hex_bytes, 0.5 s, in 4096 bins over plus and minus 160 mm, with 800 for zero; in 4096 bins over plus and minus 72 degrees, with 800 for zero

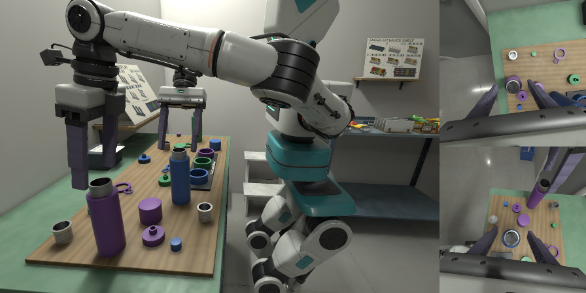R -114 201 560, -7 88 -47, -99 0 15, 82. L -239 190 380, -17 98 1, 5 0 100, 83. Base. Camera 394, 1 33 94, 100 -2 0

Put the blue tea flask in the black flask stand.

6C57F2A608008008005BD8008008008008008005AE800800800
